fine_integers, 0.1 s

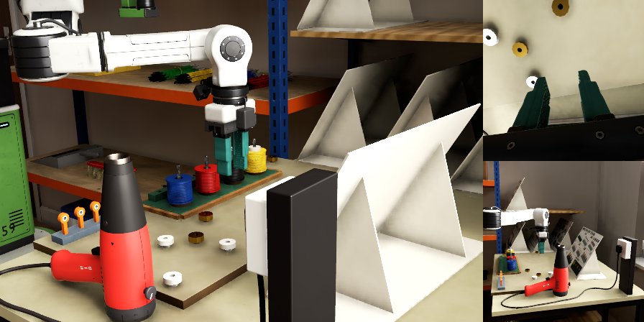R 899 -45 152, 0 1 -100, 1 100 1, 38. Base. Camera 1597 -908 484, -59 76 -28, 79 61 -3
89908,-4511,15201,-141,-31382,-90,3809,0,0,0

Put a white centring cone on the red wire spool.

92621,-9129,13649,-163,-31404,-12,3809,22,-1,0
